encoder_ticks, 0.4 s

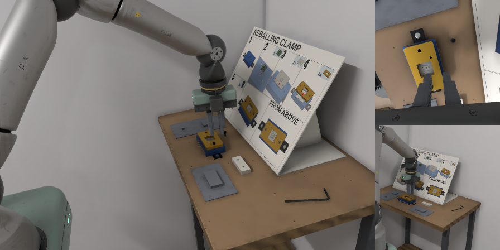R joints -46 41 -32 91 25 56 106, 556 233 57, 0 0 -100, 99 -17 0, 17. Torso joints 488. Camera 332 -482 482, 17 86 -47, 96 -25 -11
1522,2512,1683,3081,2329,2682,3254,17,488

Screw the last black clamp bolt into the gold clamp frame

1604,2515,1812,3027,2231,2684,2820,17,488
